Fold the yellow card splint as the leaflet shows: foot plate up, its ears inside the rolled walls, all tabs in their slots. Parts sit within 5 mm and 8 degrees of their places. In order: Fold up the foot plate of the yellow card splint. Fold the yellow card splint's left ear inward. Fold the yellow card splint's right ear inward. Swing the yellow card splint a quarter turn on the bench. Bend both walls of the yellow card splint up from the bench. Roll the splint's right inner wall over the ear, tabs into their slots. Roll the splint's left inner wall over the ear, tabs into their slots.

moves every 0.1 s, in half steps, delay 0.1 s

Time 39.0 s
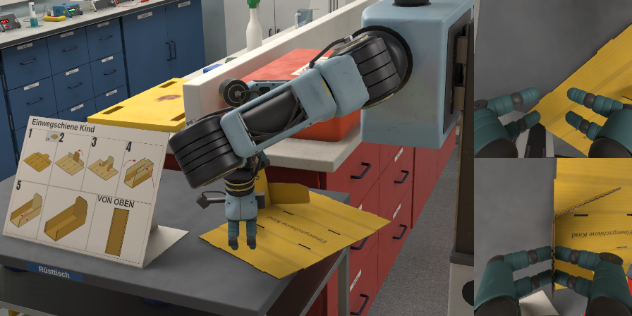C520 R494664643512599488568483428000t519495608i519507608m481506608r481494608e563611661 L492673573502600509508491599034t519525609i519475610m481475610r481525609e480592497

R431498443502452501500 L515508497505526503500
R432498439502450501500 L511506497504520500500
R430498433502450501500 Le497494501
R432496434501452503500
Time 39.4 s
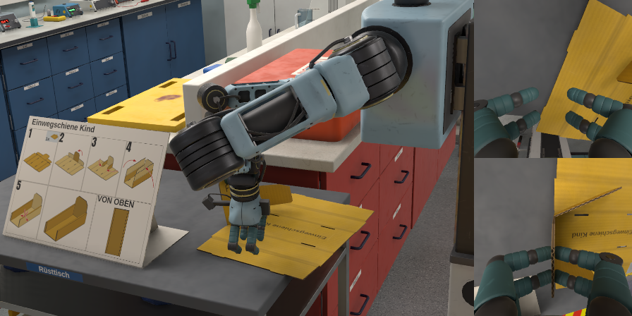C520 R482664635514599492585483450000t519495608i519507608m481506608r481494608e550607652 L494675573503599511525488596034t519525609i519475610m481475610r481525609e481593496

R445496444501462503500 L503500499
R462496459501472503500
R479498476
hold
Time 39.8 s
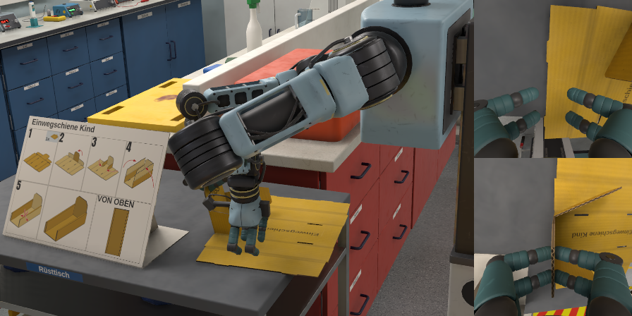C520 R473664625516599495594483471000t519495608i519507608m481506608r481494608e539601641 L494676572504599512527488596034t519525609i519475610m481475610r481525609e480592496

hold
Ri500481483m500482481
hold
hold
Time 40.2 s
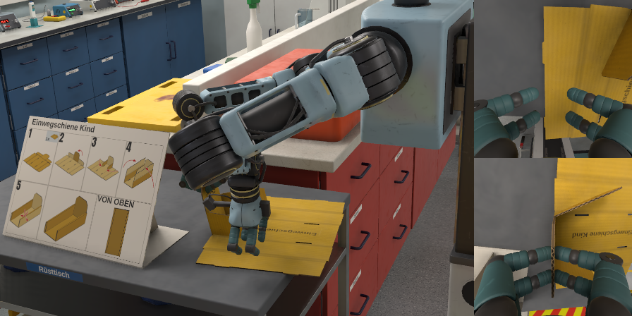C520 R471664624515599496595484473000t519495608i519507608m481506608r481494608e538600639 L494676572504599512527488596034t519525609i519475610m481475610r481525609e480592496

hold
R504498500
L503500502
R503496502
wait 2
R504498500
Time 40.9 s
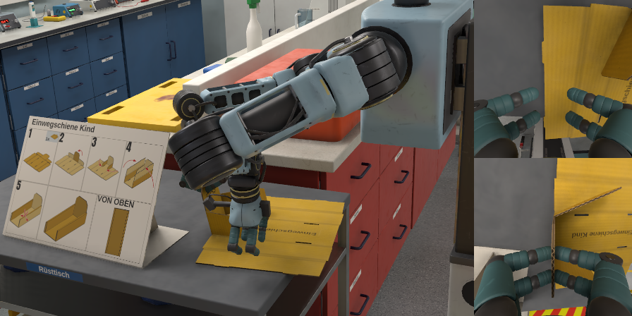C520 R471663624515599496595484473000t519495608i519507608m481506608r481494608e538600639 L494676573504599512527488596034t519525609i519475610m481475610r481525609e480592496

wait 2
R502500504t500507495i500489492m500490491r500511491
R500500504500502500500t500501500i500501500m500499500r500499500
R495500504t500498500i500502500m500502500r500498500
R494500503t500496500i500504500m500504500r500496500
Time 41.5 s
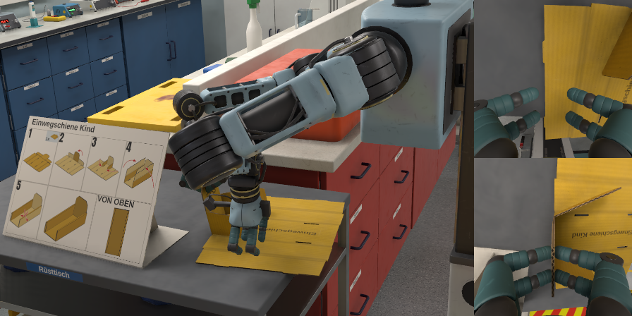C520 R471664625515599496595484473000t519494609i519508609m481508608r481493608e538600639 L494676573504599512527488596034t519525609i519475610m481475610r481525609e480592496

R491496504t500489499i500510499m500510499r500490499
R490490506t500481500i500519500m500519500r500481500
R491476507499498502500t500484501i500515501m500515501r500485501
R497462512496492502500t500491501i500508501m500509501
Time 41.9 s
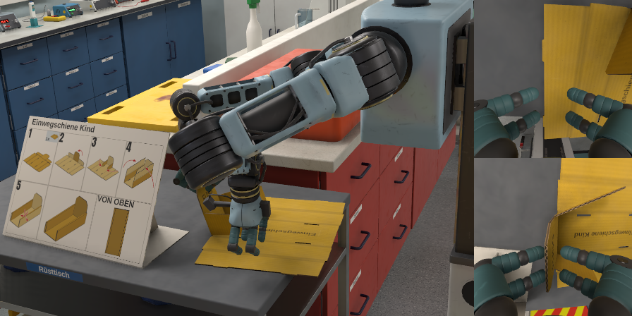C520 R469663625515599496595484472024t519480609i519520609m481520609r481481609e536598637 L494676572504599512527488596034t519525609i519475610m481475610r481525609e480592496

R521458531492472505500r500497501
R552462554488448509500e555528588
R584478575485424514500e590542616
R607492586483408518500e615542624 L503498502
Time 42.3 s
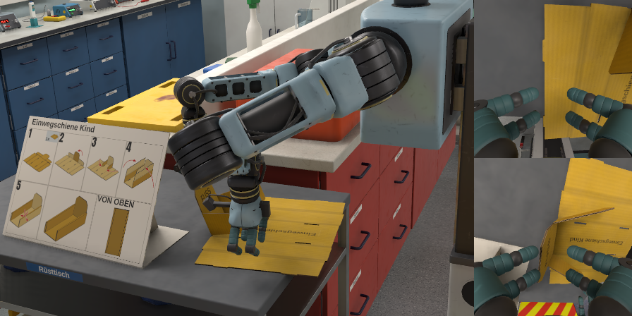C520 R472657630513599494599487490034t519475609i519525609m481525609r481475610e539599644 L494676572504599512527487596034t519525609i519475610m481475610r481525609e480592496

R621502586483394520500e630530618
R627510575485386521500
R630514563489380523500
R631520557490378524500
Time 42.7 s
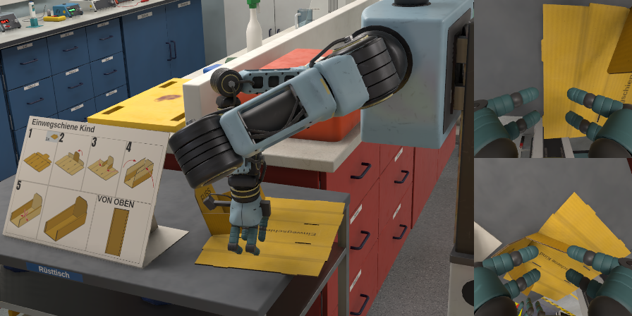C520 R490657644505599491588500547034t519475609i519525609m481525609r481475610e560604664 L495676573504599512527488596034t519525609i519475610m481475610r481525609e480592496

R626528551495382525500
R614540547497392521500
R585570541498420515500 L500506500
R556596535499452509500 L496514500
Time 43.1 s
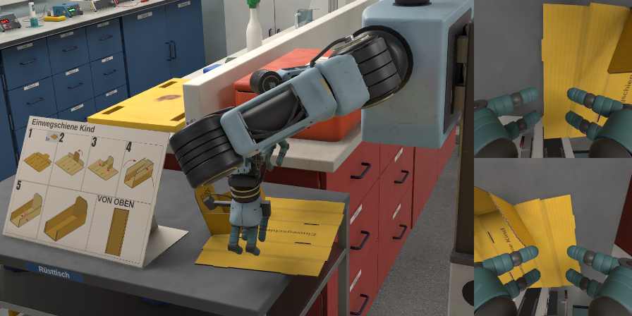C520 R509662652498599489542511590034t519475609i519525609m481525609r481475610e583602676 L495676573504599512527488596034t519525609i519475610m481475610r481525609e480592496

R530600527500478504500 L494520499499502502500
R517584519 L494522499
R508554510
hold
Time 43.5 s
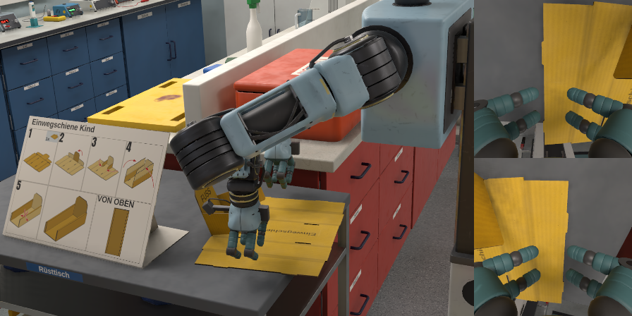C520 R514677657497599488528513595034t519475609i519525609m481525609r481475610e589603677 L494679573503599511527488595034t519525609i519475610m481475610r481525609e481593497

L501502498
hold
hold
hold
hold
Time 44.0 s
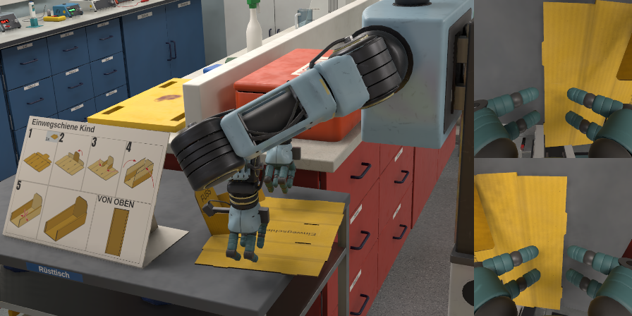C520 R515680657497599488528512595034t519475609i519525609m481525609r481475610e589604676 L493679573503599511528488595034t519525609i519475610m481475610r481525609e481593498

hold
R499498497
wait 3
R505516499 L501514498500502500500
R510532499500502500500 L500530500
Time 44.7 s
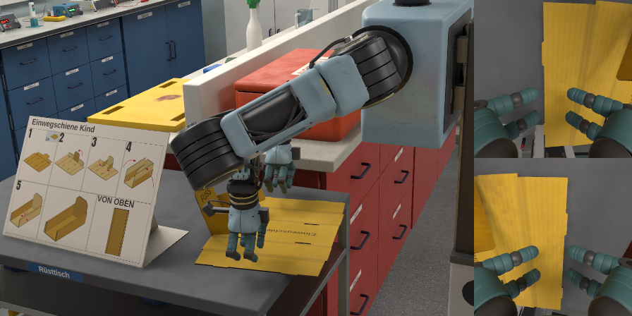C520 R514680657496599488528512595034t519475609i519525609m481525609r481475610e589604676 L493679573503599511528488595034t519525609i519475610m481475610r481525609e481593498

R511542497 L500542500
R506542494 L501542503502502501500
R501530491 L503532506
R497518485 L506518510
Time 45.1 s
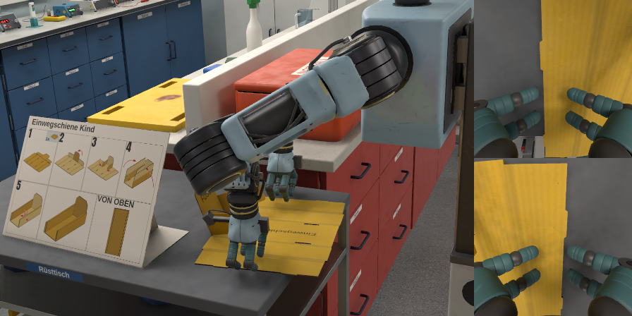C520 R516686656497599488529513595034t519475609i519525609m481525609r481475610e589606675 L493686573503599511529488595034t519525609i519475610m481475610r481525609e481596499

R497506482 L508508514
R496504479 L509504517
R496502479i500501501 L508502518
R495500481m500501501 L506500517501500498500
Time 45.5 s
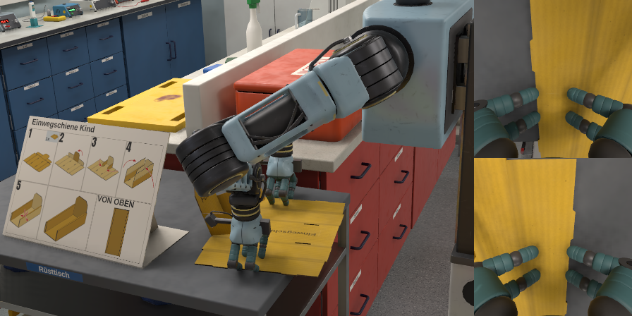C520 R515687654497599489529512595034t519475609i519525609m481525609r481475610e588607674 L494687575503599511529488595034t519525609i519475609m481475609r481525609e482597502

R495494481 L506494517
R496488484 L505488515
R496484484 L505482515i500502499
R497478485m500497498 L506476513
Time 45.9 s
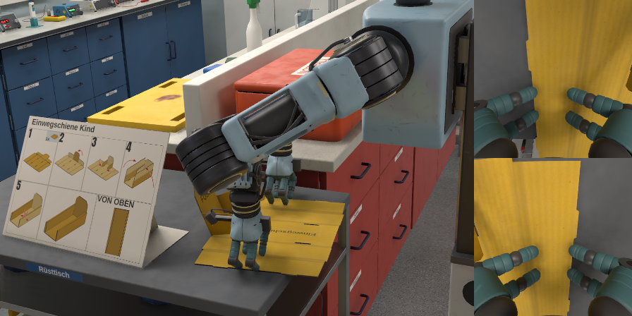C520 R515686653497599489529511595037t519475609i519528612m481528612r481475610e588607674 L494686576503599511529489595037t519525609i519472612m481472612r481525609e482597503

R497472482i500496497 L506472513i500504496m500504496
R497470477i500495496m500495496 L508468514i500506495m500505495
R496470475i500494495m500494495 L509468519i500506494m500506494
R494472471i500493494m500493494 L509470524i500507493m500507493
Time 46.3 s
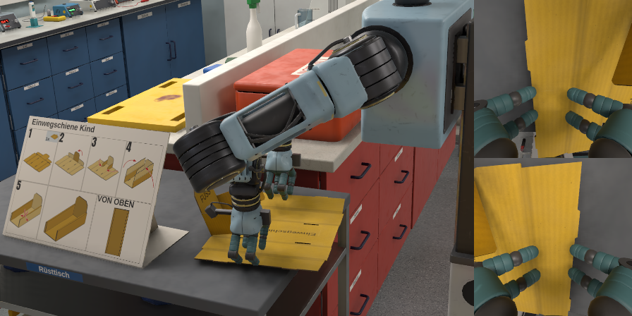C520 R514682653497599489529511595038t519475609i519529613m481529613r481475610e588606675 L494682577503599511529489595037t519525609i519471613m481471613r481525609e481596502

R492472467i500493493m500493493 L511472529i500507493m500507493
R492476463i500492493m500492493 L513472533i500507493m500507493
R489478459i500492493m500492493 L514476539i500507493m500507493
R490484454i500493493m500493493 L514482543
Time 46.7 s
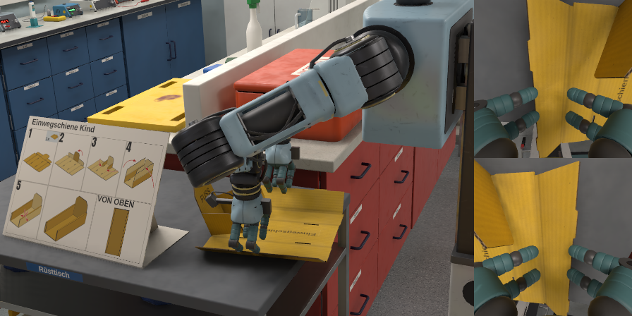C520 R514676650497599490529511595035t519475609i519526610m481526610r481475610e588605675 L495676579503599511529489595034t519525609i519474610m481474610r481525609e480594503

R488492453495498501500 L516488544505500499500
R489496456492500502500m500497498 L515494541506500497500i500502499m500502499
R489496456487500502500i500500501m500500501 L513496540511500497500i500500501m500500501
R490498457484500504500i500500503m500500503 L514498539515500495500i500499503m500499503
